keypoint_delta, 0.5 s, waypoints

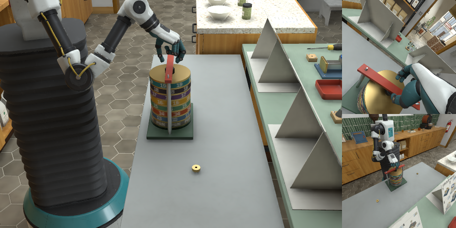R -18 600 1320, 1 100 -1, 100 -1 -3, 39, tips 15 19 124, 24 74 125, 6 74 125, -10 40 66, -21 39 60. Base. Camera 878, -1 54 84, 100 2 0

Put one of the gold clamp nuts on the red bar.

R500481499495499501504499500t500499500i500501500m500500500r500500500l500500500 B500500500
